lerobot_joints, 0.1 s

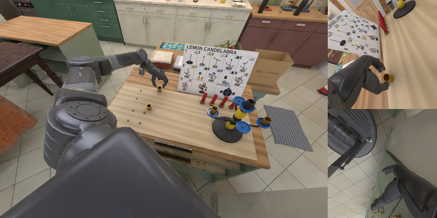R joints -32 12 1 118 1 -108 0, 38 -295 735, -86 -17 -48, 50 -10 -86, 96, tips 15 -12 123, 24 105 124, 6 106 125, -10 40 66, -21 39 60. L joints 52 70 -66 64 120 -55 -69, 464 501 894, 1 0 -100, -70 71 0, 36, tips 15 -22 124, 24 -73 125, 6 -74 124, -10 -40 66, -22 -39 59. Torso joints 369. Base. Head 44 53. Camera 43 53 1452, 43 41 -80, 69 -72 0
{"right_j1.pos": -32.2, "right_j2.pos": 11.6, "right_j3.pos": 0.7, "right_j4.pos": 117.6, "right_j5.pos": 0.5, "right_j6.pos": -108.3, "right_j7.pos": -0.2, "right_grip.pos": 100, "right_thumb_x.pos": 15.0, "right_thumb_y.pos": -12.3, "right_thumb_z.pos": 123.0, "right_index_x.pos": 23.7, "right_index_y.pos": 105.4, "right_index_z.pos": 124.3, "right_middle_x.pos": 6.1, "right_middle_y.pos": 106.3, "right_middle_z.pos": 125.3, "right_ring_x.pos": -10.0, "right_ring_y.pos": 39.8, "right_ring_z.pos": 66.1, "right_little_x.pos": -21.0, "right_little_y.pos": 39.2, "right_little_z.pos": 59.9, "left_j1.pos": 52.2, "left_j2.pos": 70.1, "left_j3.pos": -66.2, "left_j4.pos": 64.1, "left_j5.pos": 120.2, "left_j6.pos": -54.9, "left_j7.pos": -69.5, "left_grip.pos": 38, "left_thumb_x.pos": 15.4, "left_thumb_y.pos": -21.6, "left_thumb_z.pos": 123.9, "left_index_x.pos": 23.5, "left_index_y.pos": -72.5, "left_index_z.pos": 125.0, "left_middle_x.pos": 6.3, "left_middle_y.pos": -73.6, "left_middle_z.pos": 124.5, "left_ring_x.pos": -9.7, "left_ring_y.pos": -40.0, "left_ring_z.pos": 65.8, "left_little_x.pos": -21.5, "left_little_y.pos": -38.8, "left_little_z.pos": 59.2, "t1.pos": 368.8, "forward.pos": 0.0, "left.pos": 0.0, "turn_left.pos": 0.0, "pan.pos": 43.9, "tilt.pos": 53.2}

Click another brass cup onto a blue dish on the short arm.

{"right_j1.pos": -32.2, "right_j2.pos": 11.6, "right_j3.pos": 0.7, "right_j4.pos": 117.6, "right_j5.pos": 0.5, "right_j6.pos": -108.3, "right_j7.pos": -0.2, "right_grip.pos": 100, "right_thumb_x.pos": 14.9, "right_thumb_y.pos": -12.0, "right_thumb_z.pos": 123.1, "right_index_x.pos": 23.1, "right_index_y.pos": 105.6, "right_index_z.pos": 124.3, "right_middle_x.pos": 5.9, "right_middle_y.pos": 106.3, "right_middle_z.pos": 125.3, "right_ring_x.pos": -10.0, "right_ring_y.pos": 39.8, "right_ring_z.pos": 65.9, "right_little_x.pos": -21.6, "right_little_y.pos": 39.3, "right_little_z.pos": 60.5, "left_j1.pos": 50.3, "left_j2.pos": 68.5, "left_j3.pos": -65.8, "left_j4.pos": 61.9, "left_j5.pos": 121.0, "left_j6.pos": -53.8, "left_j7.pos": -71.7, "left_grip.pos": 33, "left_thumb_x.pos": 15.4, "left_thumb_y.pos": -28.2, "left_thumb_z.pos": 122.9, "left_index_x.pos": 23.6, "left_index_y.pos": -69.3, "left_index_z.pos": 124.6, "left_middle_x.pos": 6.3, "left_middle_y.pos": -70.3, "left_middle_z.pos": 124.2, "left_ring_x.pos": -9.7, "left_ring_y.pos": -40.0, "left_ring_z.pos": 64.3, "left_little_x.pos": -21.1, "left_little_y.pos": -39.3, "left_little_z.pos": 59.2, "t1.pos": 368.8, "forward.pos": 0.0, "left.pos": 0.0, "turn_left.pos": 0.0, "pan.pos": 43.9, "tilt.pos": 53.1}
